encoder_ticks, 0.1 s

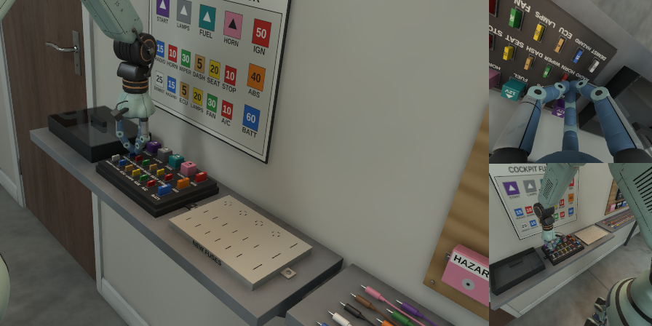R joints -1 29 104 0 40 -74, 479 6 65, 0 0 -100, 27 96 0, 0, tips 0 -9 147, 6 1 147, -5 2 147. Torso joints 283. Base. Camera -297 -698 552, 80 40 -44, 49 -86 11
2040,2380,3228,2044,2503,1211,0,0,-9,147,6,1,147,-5,2,147,283,0,0,2048

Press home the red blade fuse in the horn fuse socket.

2053,2381,3236,2045,2494,1196,0,0,1,142,-8,-4,139,7,-4,139,284,0,0,2048
